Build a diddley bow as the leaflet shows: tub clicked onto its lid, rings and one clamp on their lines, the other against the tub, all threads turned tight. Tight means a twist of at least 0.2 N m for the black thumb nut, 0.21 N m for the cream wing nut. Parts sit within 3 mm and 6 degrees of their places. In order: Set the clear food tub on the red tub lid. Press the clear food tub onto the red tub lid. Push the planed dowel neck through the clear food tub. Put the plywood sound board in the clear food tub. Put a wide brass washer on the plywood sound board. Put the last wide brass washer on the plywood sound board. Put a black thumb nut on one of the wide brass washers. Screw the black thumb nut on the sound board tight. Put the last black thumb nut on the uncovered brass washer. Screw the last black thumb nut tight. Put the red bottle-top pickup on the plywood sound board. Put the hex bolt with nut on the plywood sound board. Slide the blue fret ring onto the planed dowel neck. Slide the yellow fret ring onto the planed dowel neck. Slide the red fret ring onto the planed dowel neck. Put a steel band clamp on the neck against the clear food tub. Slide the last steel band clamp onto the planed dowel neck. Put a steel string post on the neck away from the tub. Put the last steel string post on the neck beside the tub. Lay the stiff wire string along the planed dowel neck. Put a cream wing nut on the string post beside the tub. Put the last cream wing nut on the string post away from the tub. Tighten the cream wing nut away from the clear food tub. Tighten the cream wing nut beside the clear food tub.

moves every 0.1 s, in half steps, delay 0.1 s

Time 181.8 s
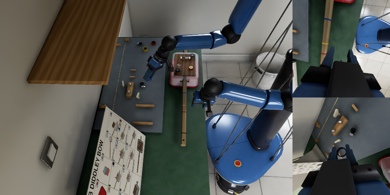C554 R484759468449583476552552568029e591715500 L547767429486595528598517491044e633718398

R551500373463522473500 L532500475
R553500372467524471500 L532500473
R553502374471524468500 L532500473
R553502374472522464500 L534500472
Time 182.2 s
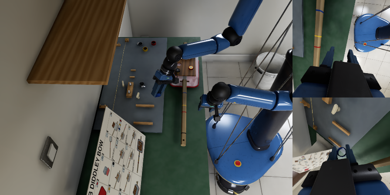C554 R497759436462584461576552539029e591715494 L555767423486595528598517490044e643717397

R553500374472522464500 L532500473
R553500374472524464500 L532500473
R553498374472524464500 L532500475
R553498374472524464500 L529498477
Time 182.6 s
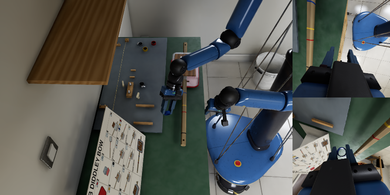C554 R509759409477583449593534514029e587712486 L563767417486595528598517491044e651716398

R551500376474522464500 L527500478
R550508379474522464500 L523500480
R547518385476522465500 L520500485
R535538415482516475500 L516500487
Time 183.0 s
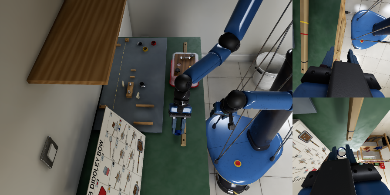C554 R520761382490577437599508494029e583707475 L568767412486595528598517491044e656714400

R520552450489510483500 L513500490
R509538478 L507500495
hold
R500502502500500500500
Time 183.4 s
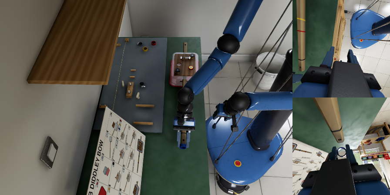C554 R523768375492575434599500489029e580705470 L570767411486595528598517491044e658714401

hold
R500502500
R500516500
R502530500
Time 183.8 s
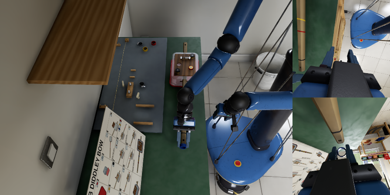C554 R523769375492575434599500489029e580704470 L570767411486595528598517490044e658714401

R503536504
R503532506500498500500
R502520514
R503506520
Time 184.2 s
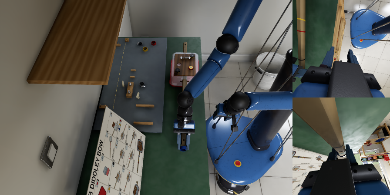C554 R523776376493575434599500490029e579703469 L570767411486595528598517490044e658714401

R503500520
R502498516
R502500510
hold
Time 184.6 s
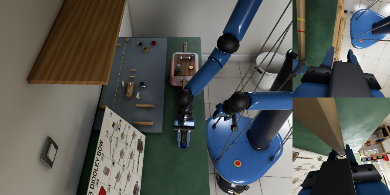C554 R524777380493575434599500490029e581705472 L570767411486595528598517490044e658714401

hold
hold
hold
R503498530
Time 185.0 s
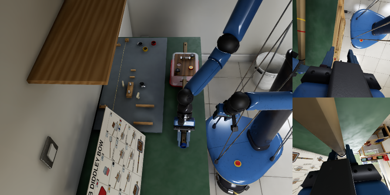C554 R524777380493575434599500490029e581706472 L570767411486595528598517491044e658714401

R506498562
R510500577
R509500582
R509500584
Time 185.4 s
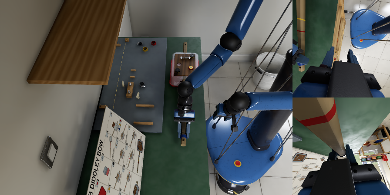C554 R525776396493575434599500490029e589712484 L570767411486595528598517490044e658714401

R509500582500500498500
R509500582
R509500582
R509500582
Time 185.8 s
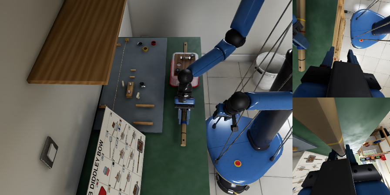C554 R527776414494574434599499490029e597716495 L570767411486595528598517491044e658714401

R509500584
R509500584
R509500582
R509500582
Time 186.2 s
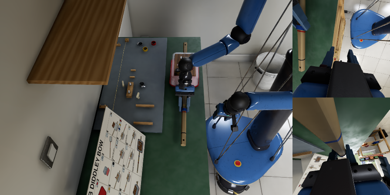C554 R529776431494574433599499490029e604717501 L570767411486595528598517490044e658714401

R509500580
R508502576
R506502566
R504500538
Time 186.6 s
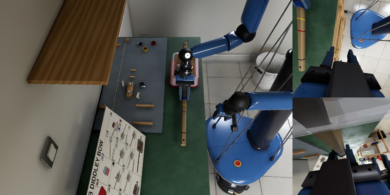C554 R531776448494574433599499490029e611718504 L570767411486595528598517490044e658714401

R502500512
hold
hold
hold
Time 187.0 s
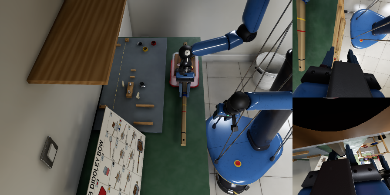C554 R531776451494575434599499490029e612718505 L570767411486595528598517490044e658714401

hold
R502500510500502500500
R501500518
R501500520500500502500
